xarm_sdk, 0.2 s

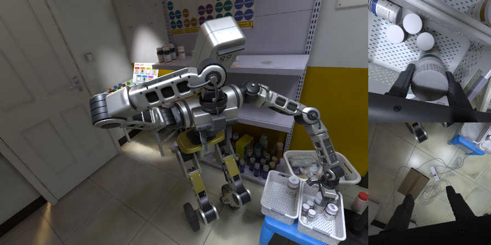R 341 -135 1112, 0 0 -100, 24 97 0, 57. L 401 438 504, 0 0 -100, -72 69 0, 51. Base. Camera 688 -326 1448, -81 25 -53, 38 91 -15
right.set_servo_cartesian([340.9, -135.2, 1111.6, -180.0, -0.2, 165.8])
right.set_gripper_position(442)
left.set_servo_cartesian([401.4, 437.8, 503.9, 179.9, 0.0, -133.8])
left.set_gripper_position(396)
base.move(0.0, 0.0, 0.0)

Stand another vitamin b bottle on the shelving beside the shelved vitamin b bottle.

right.set_servo_cartesian([340.9, -135.6, 1111.6, -180.0, -0.2, 165.8])
left.set_servo_cartesian([402.2, 438.9, 542.8, 180.0, 0.1, -133.8])
left.set_gripper_position(321)
